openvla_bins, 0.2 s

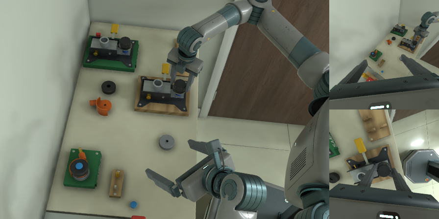R 64 -101 1489, -9 54 84, 86 47 -21, 59. L 19 126 943, -52 -13 85, 78 -49 40, 128. Base. Camera 2049, 8 -54 -84

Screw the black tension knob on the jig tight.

128 128 128 129 125 122 117 128 128 128 128 128 128 255 128 128 128
